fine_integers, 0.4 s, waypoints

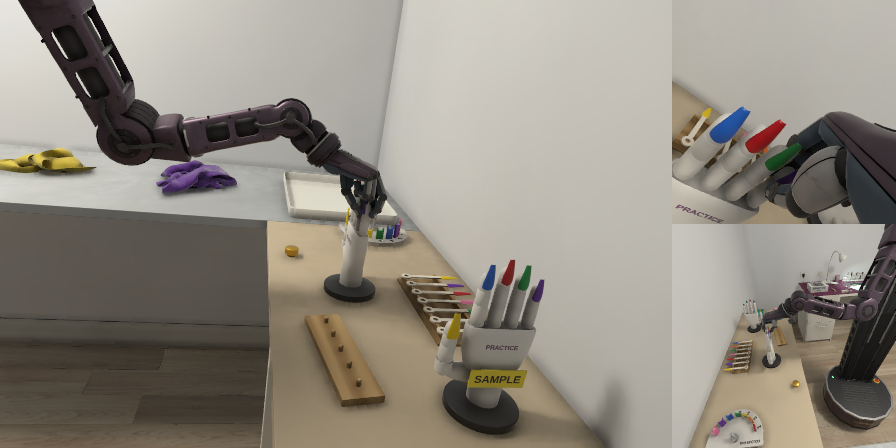R 227 -648 173, -2 -27 -96, 2 -96 27, 6, tips 12 30 104, 20 46 105, 5 51 105, -9 36 47, -18 35 42. Base. Camera -592 -642 424, 94 5 -33, 9 -99 12
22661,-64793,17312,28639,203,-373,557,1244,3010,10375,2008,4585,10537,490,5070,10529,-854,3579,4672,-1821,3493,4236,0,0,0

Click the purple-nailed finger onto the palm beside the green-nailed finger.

22590,-64772,16329,28726,204,-400,0,1258,4098,10002,1859,4007,10325,490,4170,10129,-901,3526,4723,-1762,3416,4309,1,14,2
